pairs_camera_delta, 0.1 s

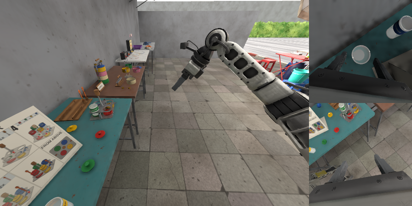R 110 -90 484, -47 56 68, 44 -52 73, 80. L -790 397 247, -30 49 81, 76 -39 52, 80. Base. Camera 560, 0 -80 -60

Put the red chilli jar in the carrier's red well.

R: position x=+0 y=+0 z=+0 | L: position x=-6 y=+11 z=+18 rotation rx=+0.0 ry=-0.1 rz=+0.1 | base forward=+0 left=+0 turn_left=+0.0
